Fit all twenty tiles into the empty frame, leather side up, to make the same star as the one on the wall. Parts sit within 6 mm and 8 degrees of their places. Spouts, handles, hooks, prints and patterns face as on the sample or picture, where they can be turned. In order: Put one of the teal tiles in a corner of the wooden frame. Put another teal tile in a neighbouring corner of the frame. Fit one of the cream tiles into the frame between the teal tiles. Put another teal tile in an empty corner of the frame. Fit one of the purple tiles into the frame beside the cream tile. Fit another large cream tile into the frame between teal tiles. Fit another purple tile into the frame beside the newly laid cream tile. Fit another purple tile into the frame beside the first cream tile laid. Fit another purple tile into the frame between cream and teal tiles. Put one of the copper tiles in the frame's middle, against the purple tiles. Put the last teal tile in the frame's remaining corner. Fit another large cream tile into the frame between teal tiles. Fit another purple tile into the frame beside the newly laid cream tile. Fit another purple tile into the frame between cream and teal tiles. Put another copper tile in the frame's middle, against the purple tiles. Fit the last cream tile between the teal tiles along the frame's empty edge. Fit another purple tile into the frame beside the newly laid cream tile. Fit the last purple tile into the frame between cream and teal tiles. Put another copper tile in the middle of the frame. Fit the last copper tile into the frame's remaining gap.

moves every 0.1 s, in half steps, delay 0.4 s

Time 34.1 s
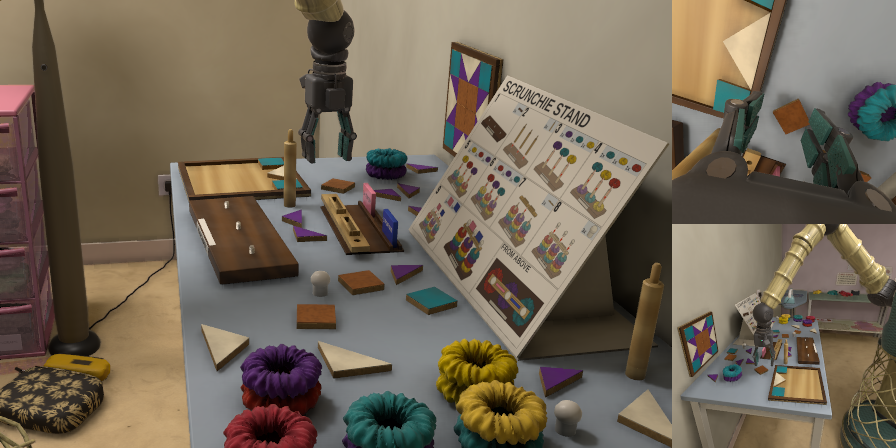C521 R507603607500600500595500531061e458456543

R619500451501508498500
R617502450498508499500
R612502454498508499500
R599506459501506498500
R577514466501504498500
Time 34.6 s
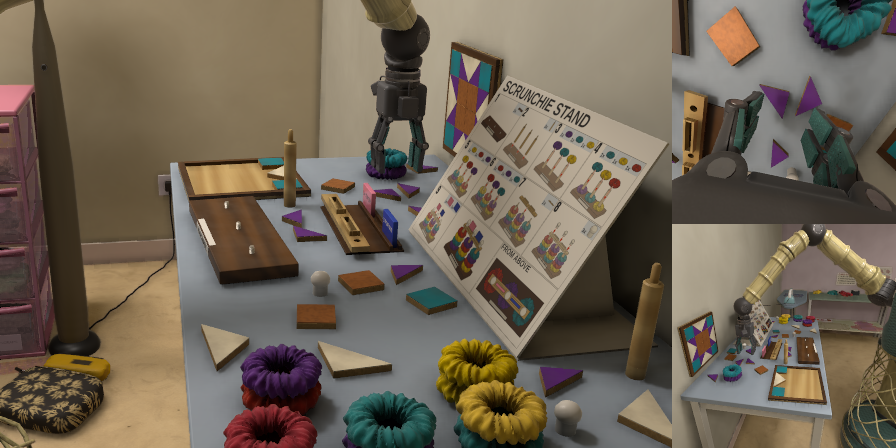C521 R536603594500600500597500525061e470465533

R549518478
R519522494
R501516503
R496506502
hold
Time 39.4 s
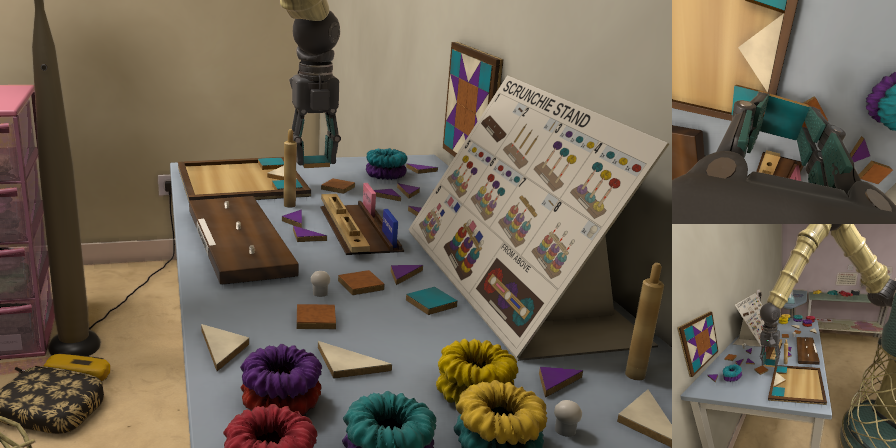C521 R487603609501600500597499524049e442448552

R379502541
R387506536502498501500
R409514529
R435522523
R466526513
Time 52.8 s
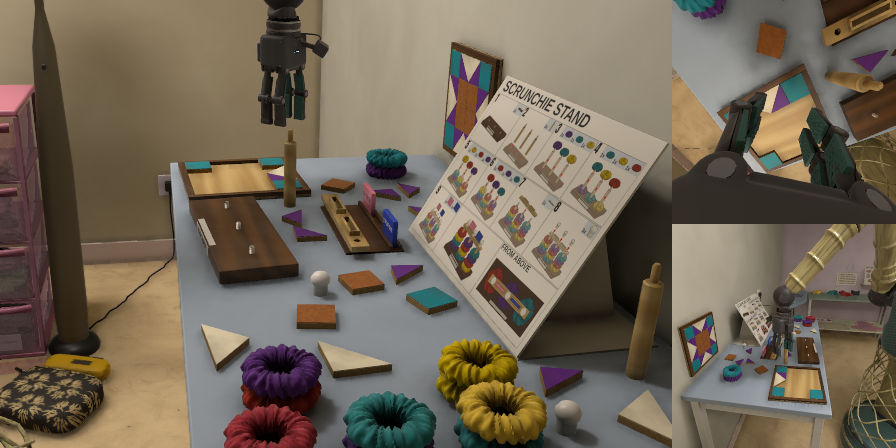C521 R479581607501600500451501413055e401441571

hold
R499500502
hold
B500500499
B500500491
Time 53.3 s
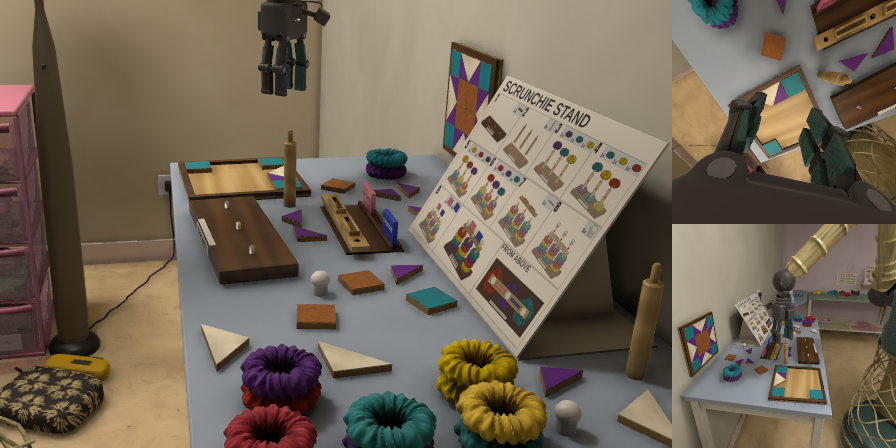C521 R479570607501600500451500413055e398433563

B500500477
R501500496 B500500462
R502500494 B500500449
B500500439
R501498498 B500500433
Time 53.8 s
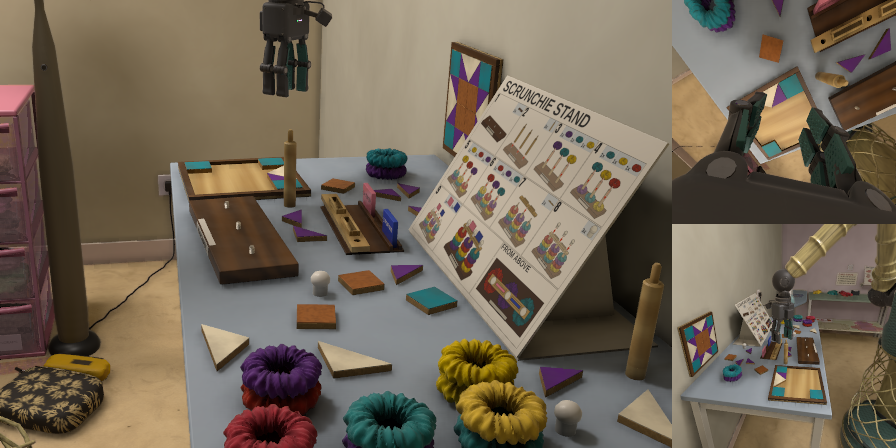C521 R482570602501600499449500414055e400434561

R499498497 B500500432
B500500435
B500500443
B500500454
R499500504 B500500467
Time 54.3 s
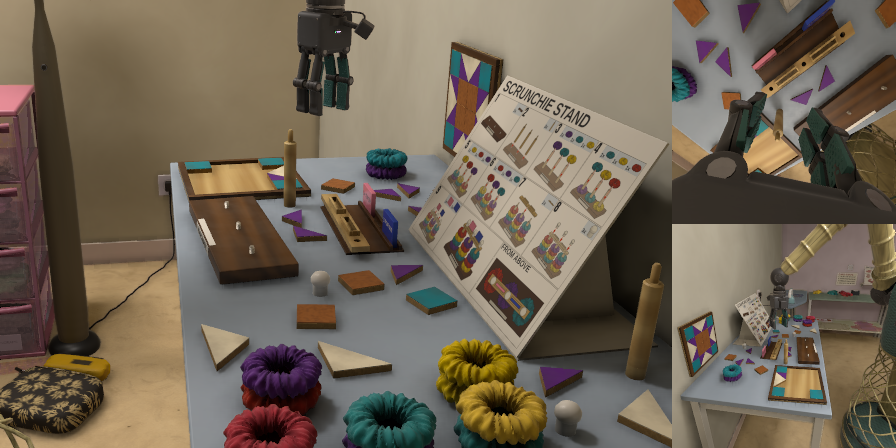C521 R501570560501600499430500428055e412433539

R499500504 B500500483
R499500504
R498500506
hold
hold
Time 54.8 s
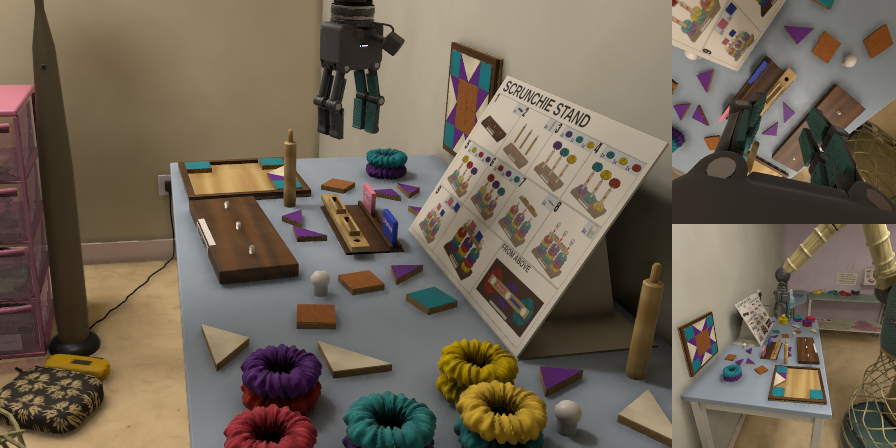C521 R508570531501600500420500440055e417433524

R499500497
R501504488
R499510473
R502520445500498500500
R504526420500494500500
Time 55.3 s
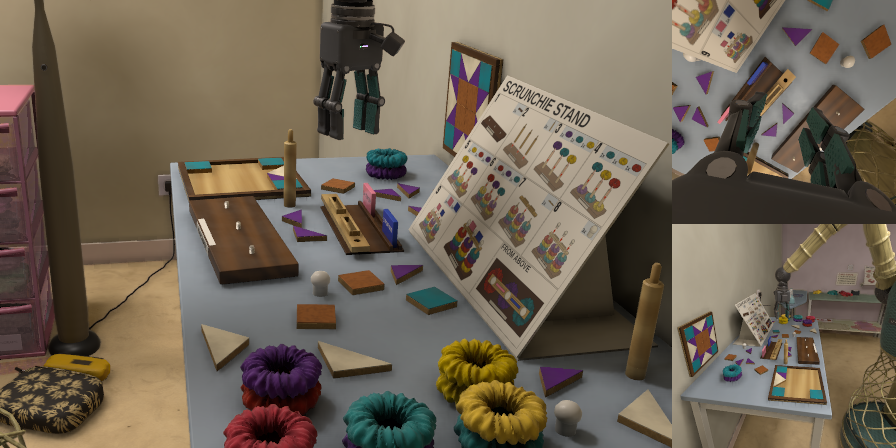C521 R508570532501600499420500440055e416433524

R506534400500490500500
R506538390500486500500
R504540386500484500500
R504540386500482500500
R504540386498482499500
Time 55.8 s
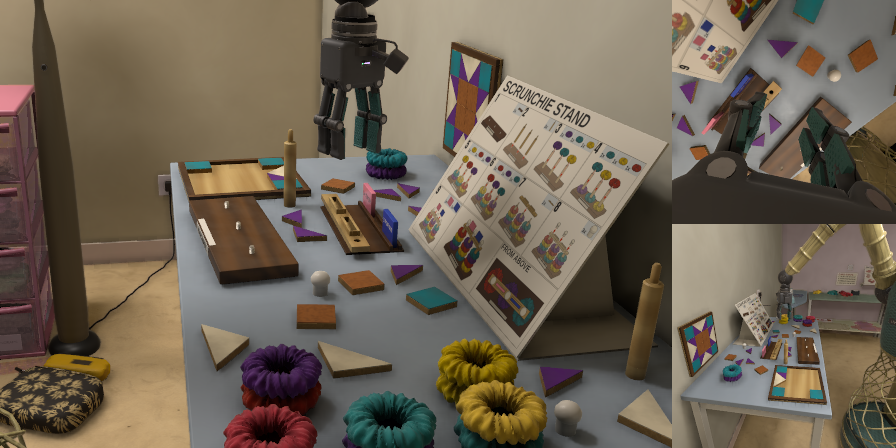C521 R508575518501600499422500437055e421433518

R504538386498484499500
R503538387500484500500
R505538384500482500500
R505540384498482499500
R506540390498484499500
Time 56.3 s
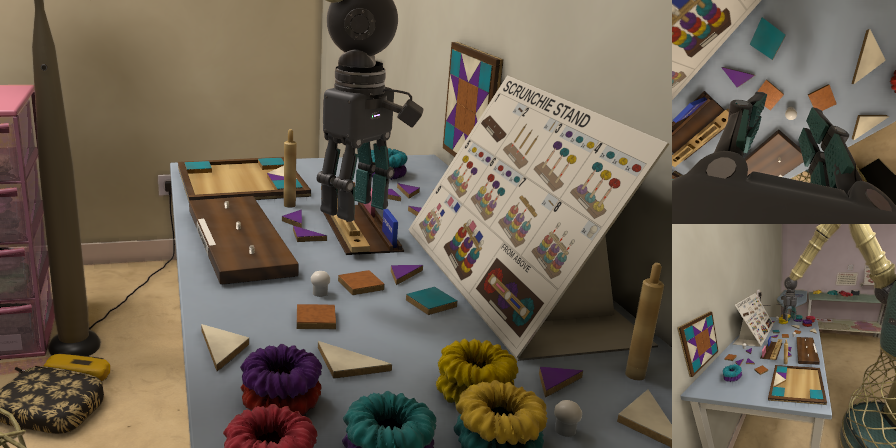C521 R510588482501600500434500425055e438433489

R504540396498484499500
R504538403498486499500
R503538422498490499500
R502536445
R499530473
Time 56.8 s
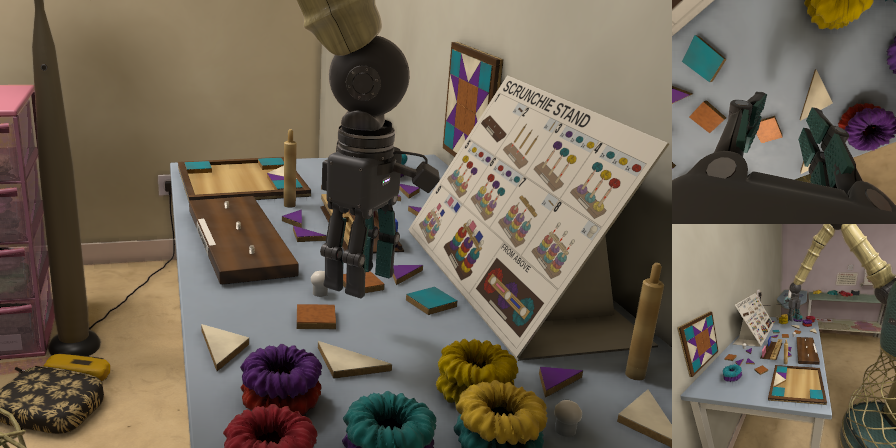C521 R511599451501600500448500415055e449438462

R498522492
R499510502
hold
hold
hold
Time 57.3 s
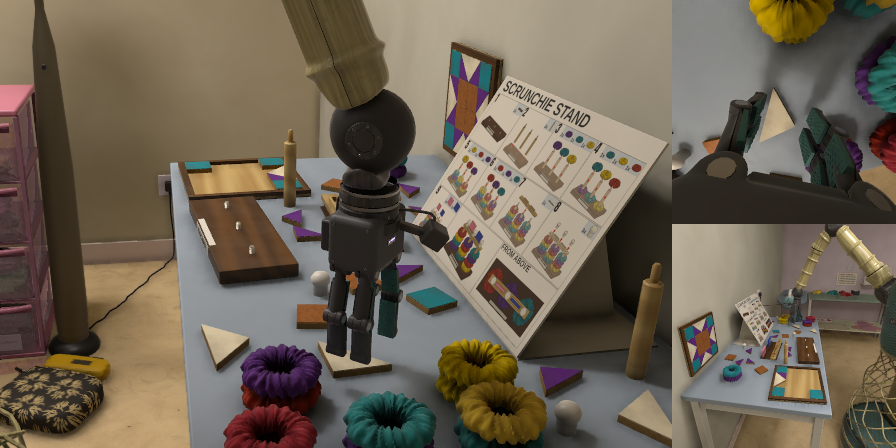C521 R511608438501600500452500412055e454444452

R499508502
R499516502
R499524502
R499528502
R500522500
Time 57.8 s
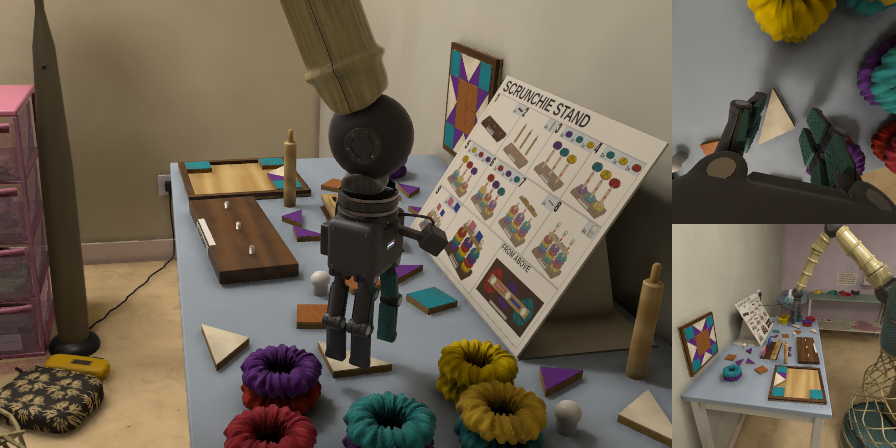C521 R511609438501600499451500413055e455445452

R500512500500500500500
R497506501
hold
hold
R500498500
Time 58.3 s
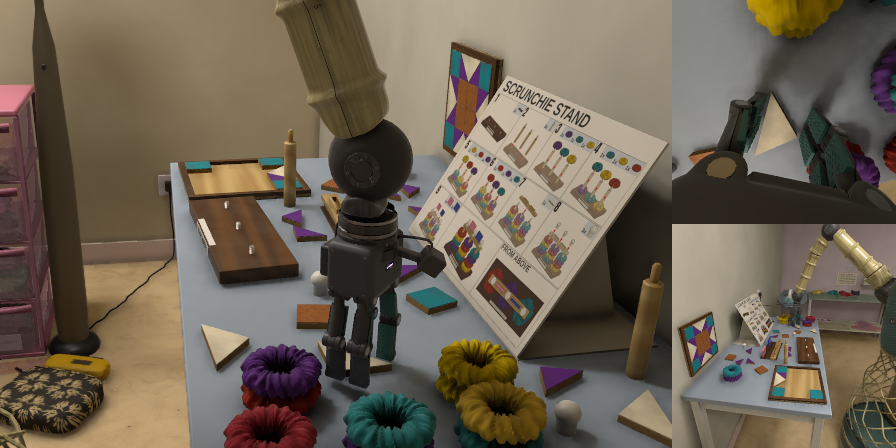C521 R511616438501600499452500413055e459450451

hold
hold
hold
R498498499
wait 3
R499498502500500500491
hold
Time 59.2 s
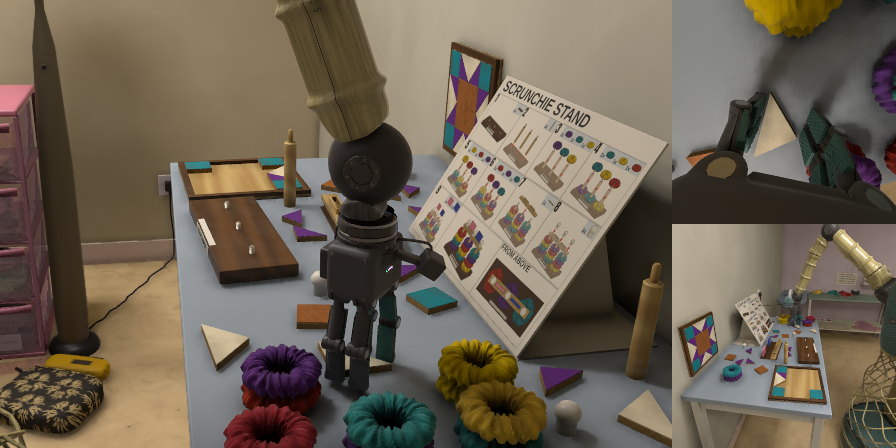C521 R511616438501600499452500413055e459450451

hold
R500500500
R500492500500500500496
R500476500
R495462511
R489452526500498500500
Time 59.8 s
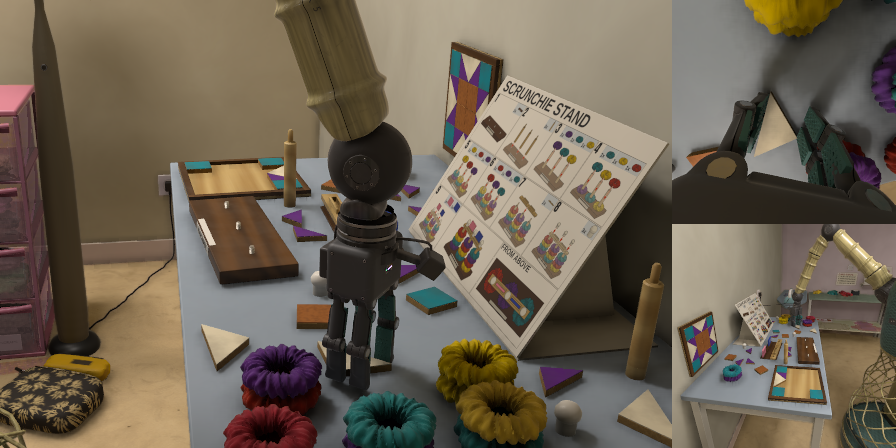C521 R511616438501600499451500413049e459450451

R480452554499492502500
R467462589499482502500
R461472612500474500500
R455480617500470500500
R455484617502468501500
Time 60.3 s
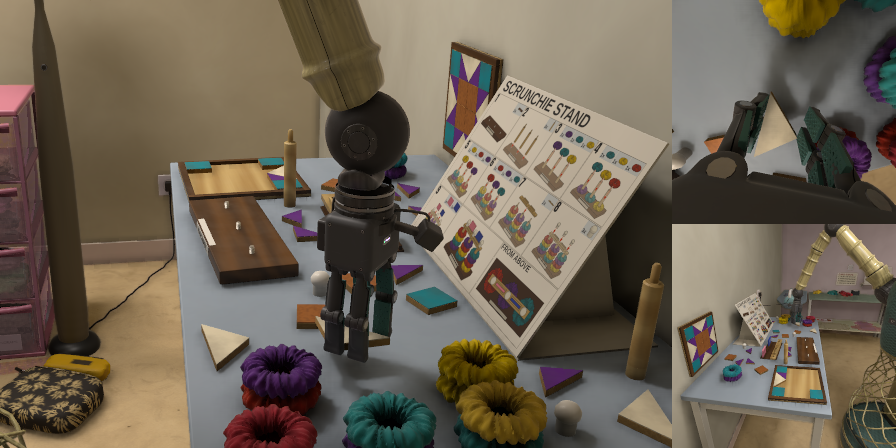C521 R510607441501600499453500412049e454444453

R456486620502468501500
R457488621502466501500
R455488625502466501500
R456490623502466501500
R459492622502466501500
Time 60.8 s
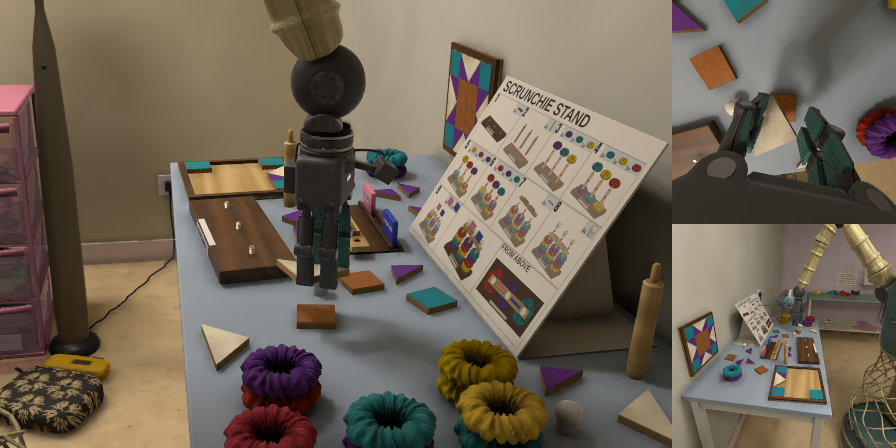C521 R499601472501600499477499403049e446436471

R461492624502468501500
R461492624502468501500
R462492625503472499500
R465494624503482499500
R465494624502490501500
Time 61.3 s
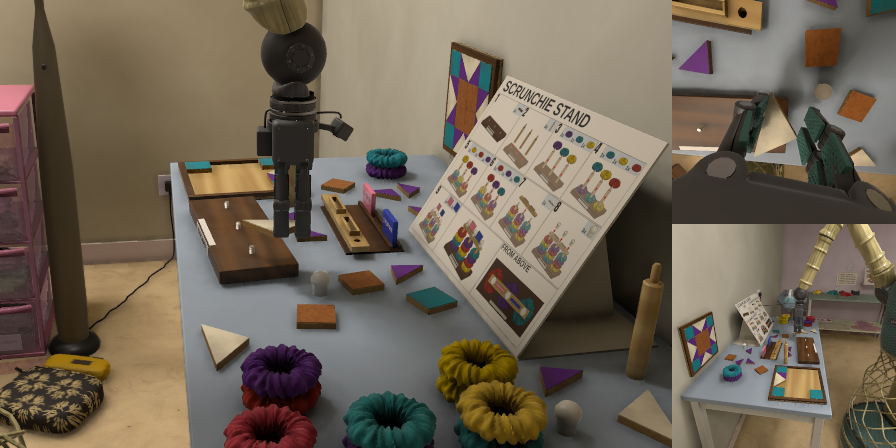C521 R486598510501600499513499401049e435432495

R467494625
R468496626
R470496628
R473498627
R473498627
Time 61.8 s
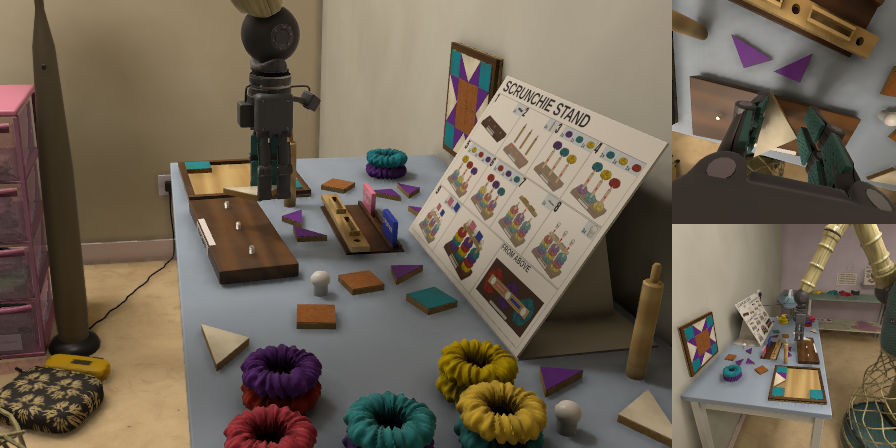C521 R476597545501600499528499404049e425434515

R473498627e475526558
R474500628e499528536
R477500628e516532526
R477502628e526536523
R474504628e538542519
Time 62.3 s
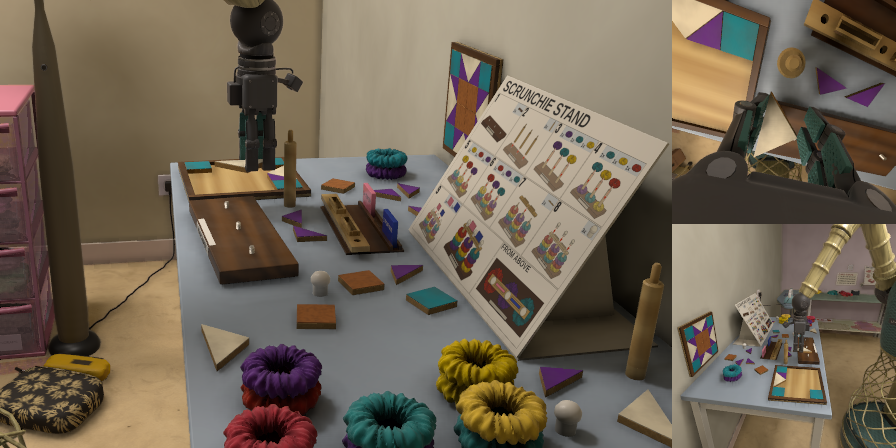C521 R468596580501600499528499404049e414440535

R476508627e539550525
R479512619e541556526
R480518606e546562522
R485530577e540560520
R494546544e528552519
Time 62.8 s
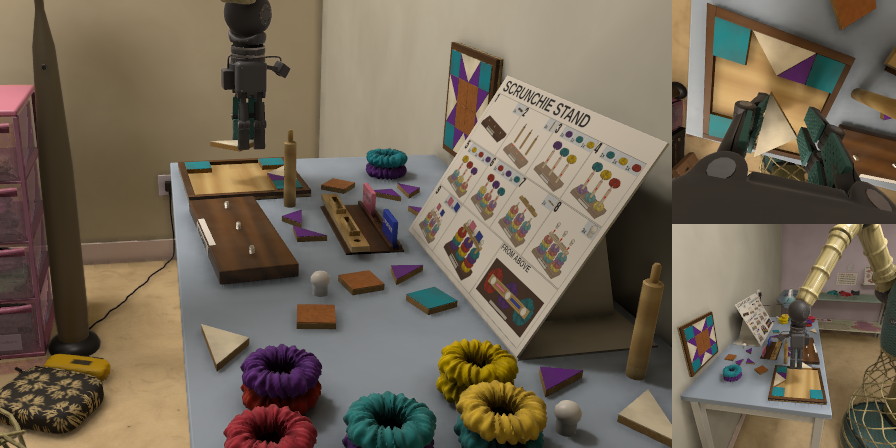C521 R461597615501600499528499404049e421451543

R497548518e526540511
R499536504e525528503
R501520498e517516497
R501508498
hold
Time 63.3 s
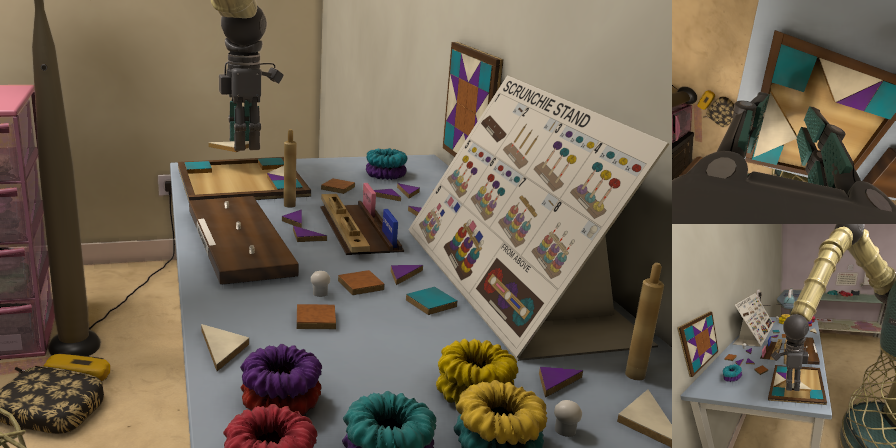C521 R457607633501600499528499404049e430467550

hold
hold
hold
hold
R501500498
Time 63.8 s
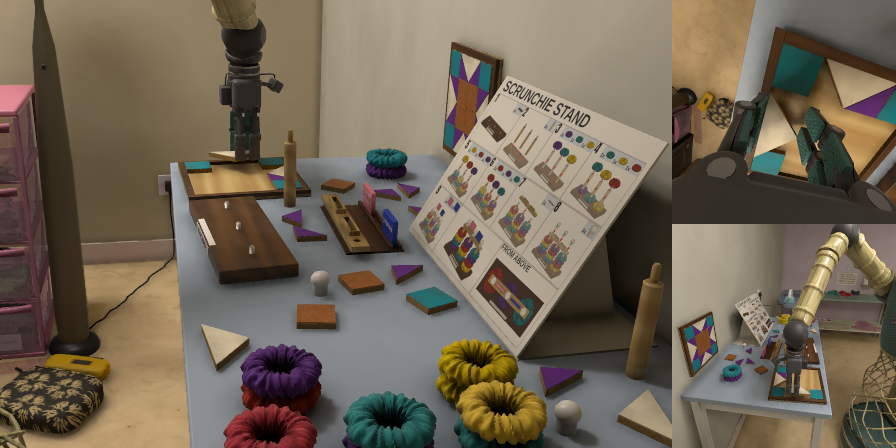C521 R457610633501600500528500404049e432469549

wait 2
R500500500
hold
R500502500
R500506500
R502512501
R502516501
R499516502
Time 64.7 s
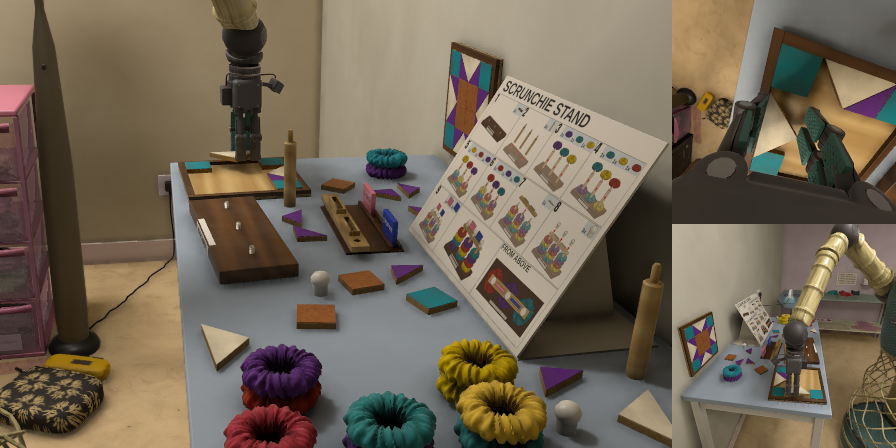C521 R457610633501600500528500404049e432469549

R499508502501500498500
R499502502
hold
R499500502
hold
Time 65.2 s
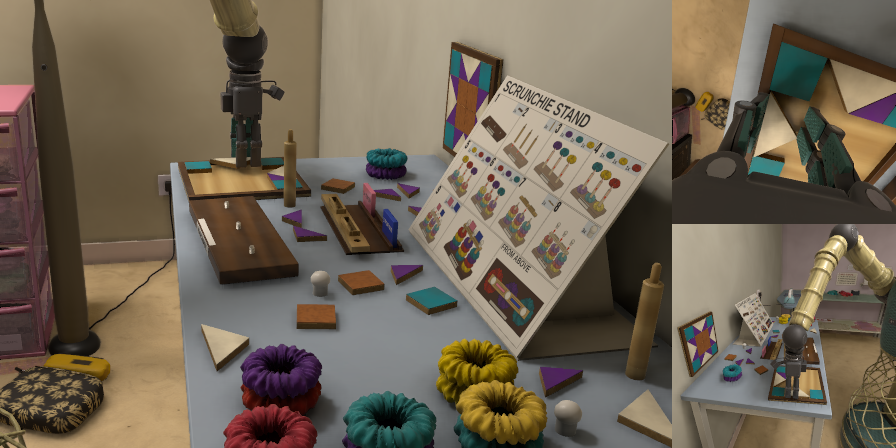C521 R458614633501600500528500404049e433471551

hold
hold
R500498500500500500510
R500498500500500500509
hold
hold
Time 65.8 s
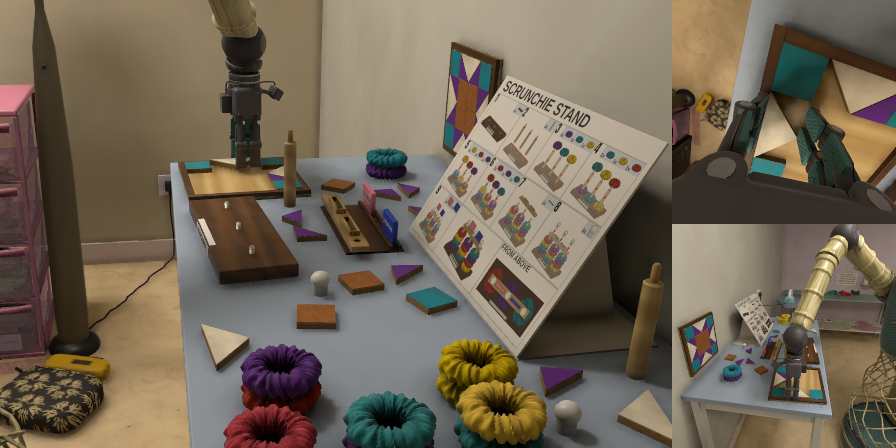C521 R457614634501600500528500404049e432471551

R500494500
R500480500
R508466496500498500500
R521458488500494500500
R547464474500482500500
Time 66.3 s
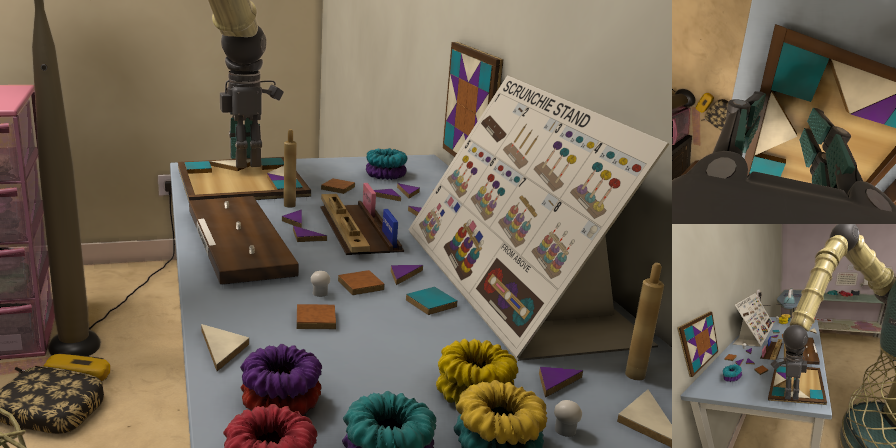C521 R457613634501600500528500404058e432471551

R576476460500464500500
R597488451499448502500e585518430
R605496446499438502500e592530423
R610500450500434500500e584538427
R611500453500434500500
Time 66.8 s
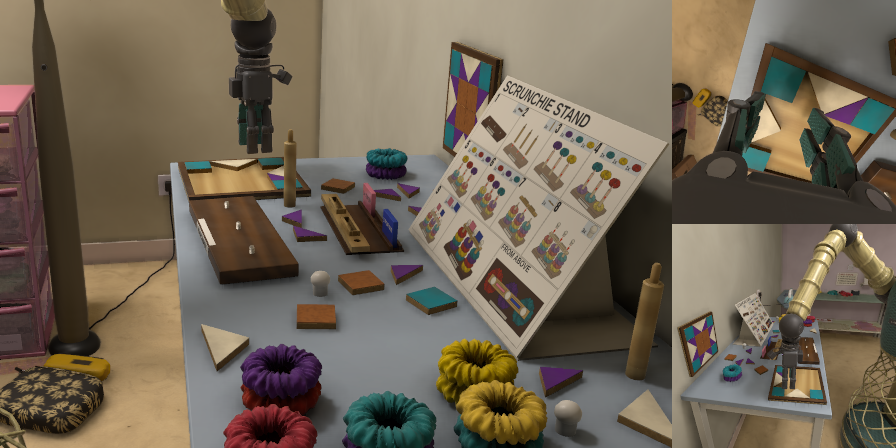C521 R468604628501600500542500409058e438467542

R613498459500434500500
R615500463501434498500
R618502470501434498500
R618500477501434498500
R615502482500436500500
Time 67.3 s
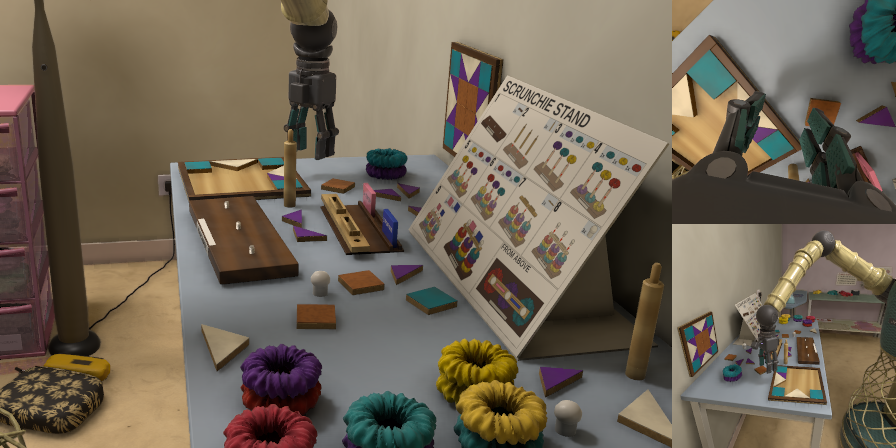C521 R495604616500600500584500445058e458475525

R609504483499440497500e535576488
R594510487499452497500
R572516491501470498500
R543520498501486498500
R516520501501494498500
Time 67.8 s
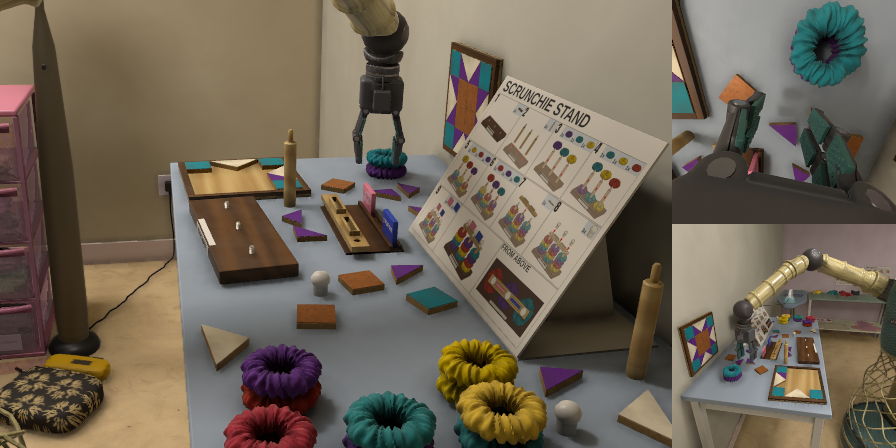C521 R530604607500600499600500510058e474497513

R501514506
R497506505
hold
hold
hold
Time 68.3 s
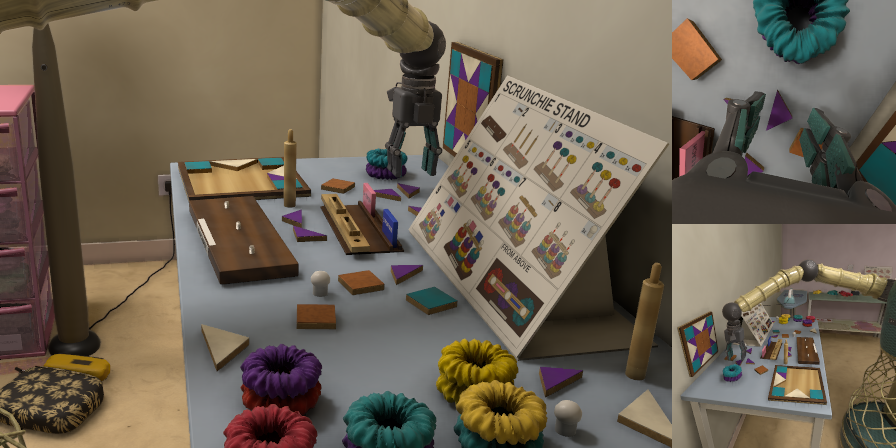C521 R541609606500600500597500525058e476507514

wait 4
R499508502500500500488
R499516502
R499524502
R499526502
R497522501
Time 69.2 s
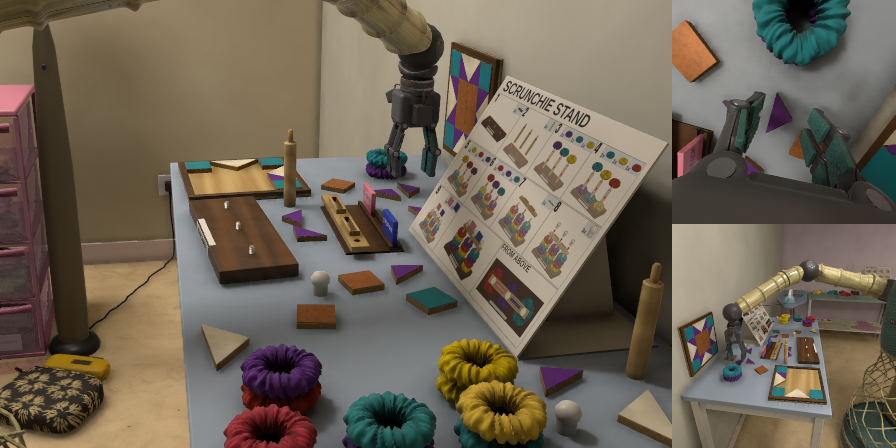C521 R541609606501600500597499525058e476508515

R498514499
R500506500
R500502500
hold
hold
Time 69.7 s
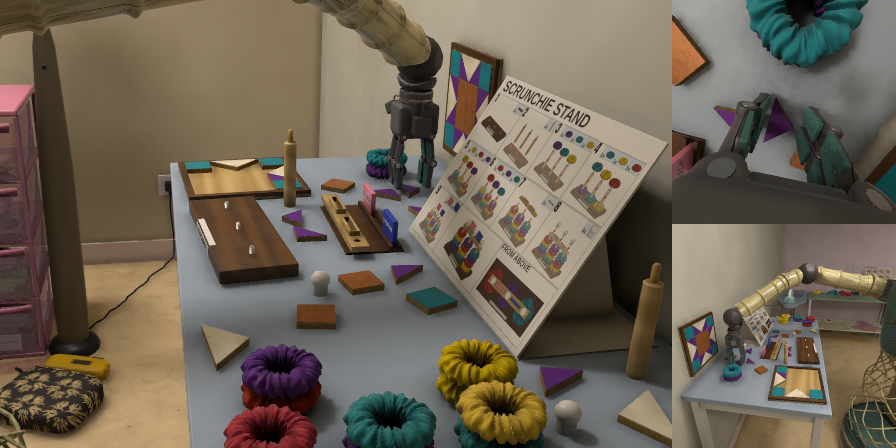C521 R541616606501600500597499525046e476511516

R499498502500500500486
hold
hold
R498500499500498500496
R498498499
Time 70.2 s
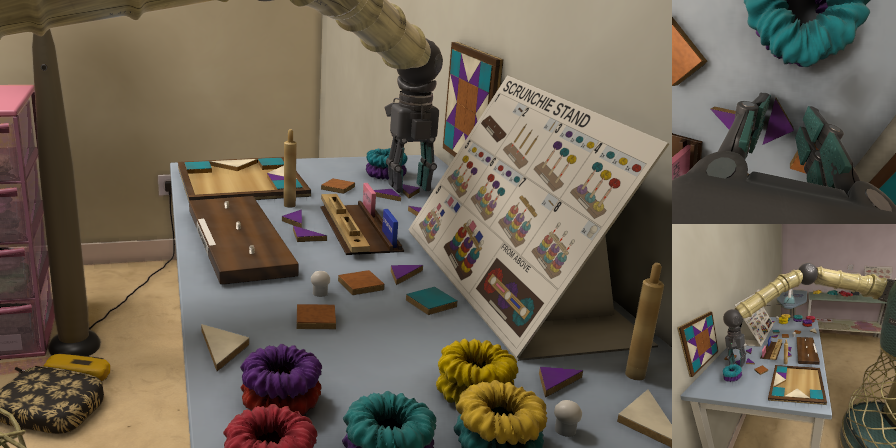C521 R541616606501600500597499525041e476511516

R500484500
R497468501498502499500
R482452502498510499500
R461446507500520500500e491444484
R424456511500542500500e486430488
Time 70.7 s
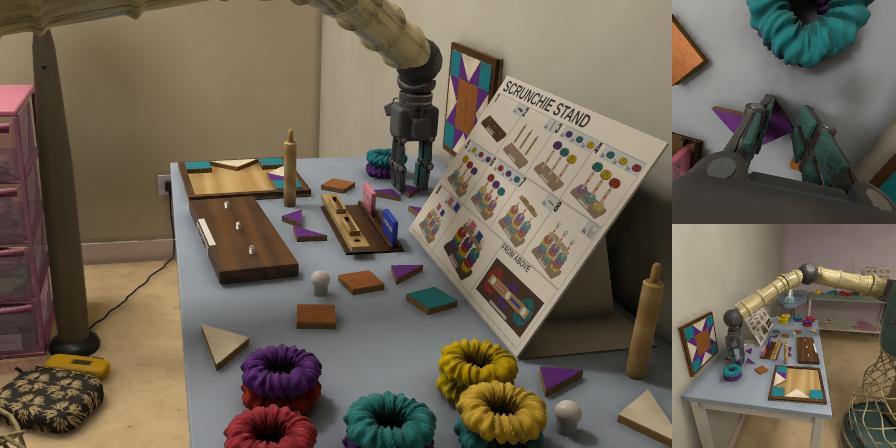C521 R541616606501600500597500526034e476511516

R393476514499564502500
R377490519499574502500
R372496523499574502500
R373498529499556502500
R375498537502536501500e453450540
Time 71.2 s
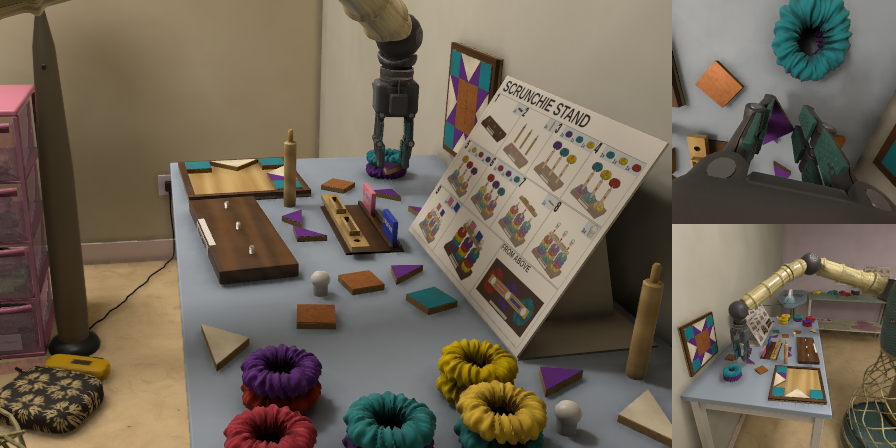C521 R525604609502600500600498494034e472493514

R377500548502518501500e455464544
R379500555e452474552
R383502560e451484556
R391506559e454492556
R414514547e464502548
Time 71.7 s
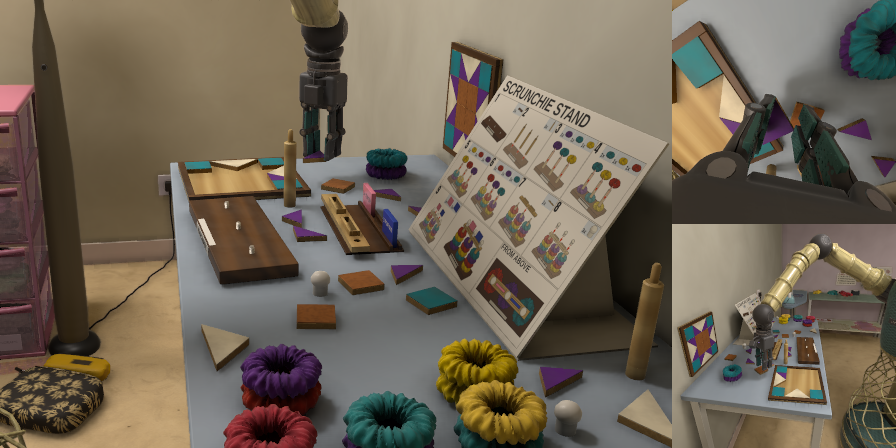C521 R494604617502600500587499451034e461478522

R438522533
R469526517
R492524504
R500514500
hold
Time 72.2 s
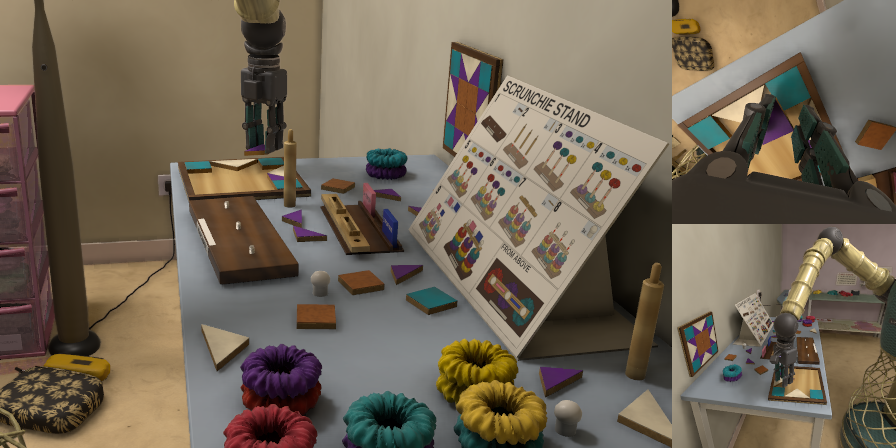C521 R465607632501600500587499451034e447474539

hold
R500504500
R502510501
R502514501
R501514498
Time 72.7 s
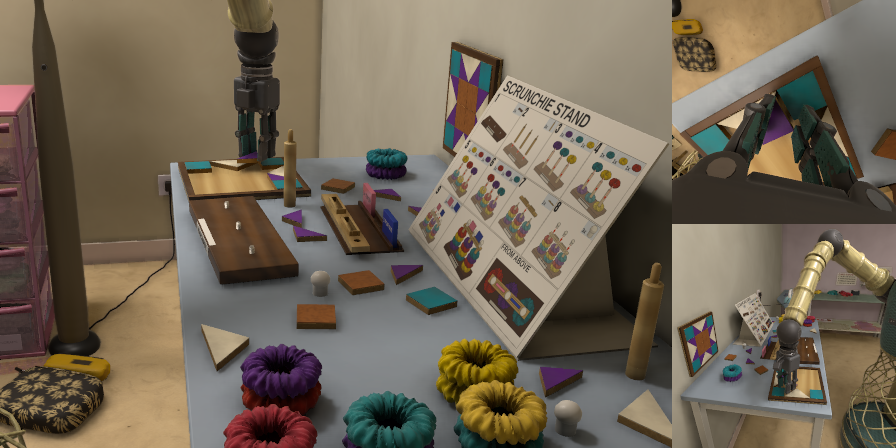C521 R463610633501600500587500451034e447476541

R500510500
R499504504
R500500507
R501498506
R499498504
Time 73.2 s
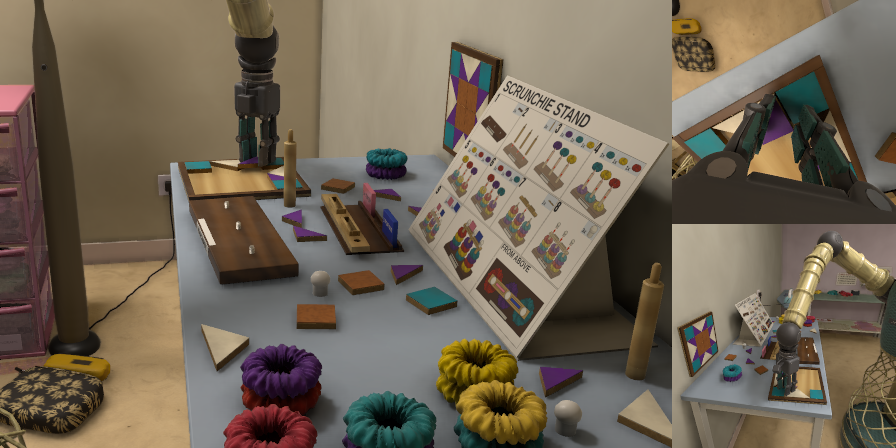C521 R464613633501600501587500451034e447478542

hold
hold
hold
R500500500500500500512
hold
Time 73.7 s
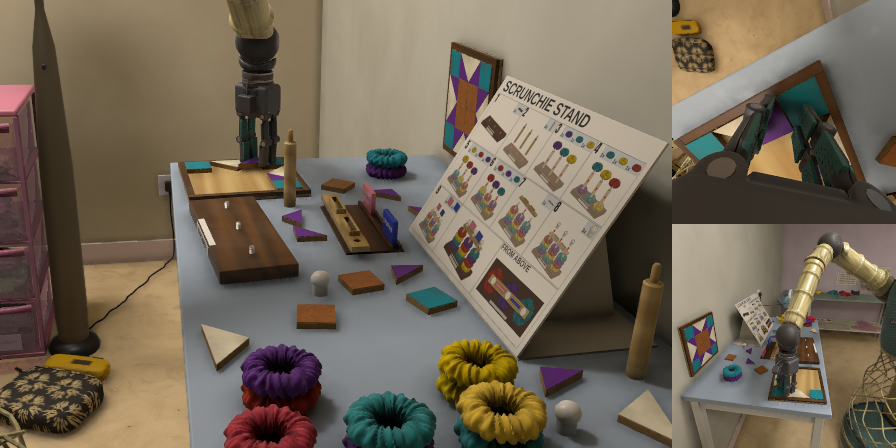C521 R464613634501600500587499451034e447479542

hold
hold
R498492499
R498478499
R511464495500502500500
R527460485500508500500
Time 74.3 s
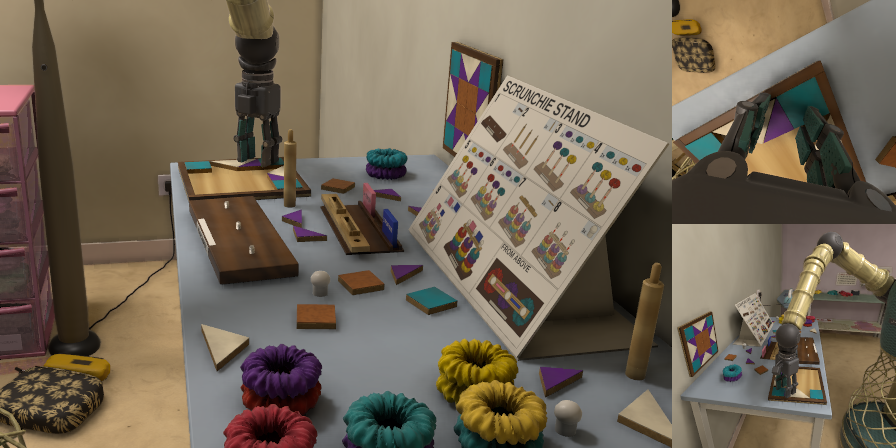C521 R464613635501600500587499451046e447479543

R555466470500526500500e516480467
R582478455500548500500e521488466
R600490447499564502500e522494469
R605498444499572502500e520498475
R605500444498574499500e518500478
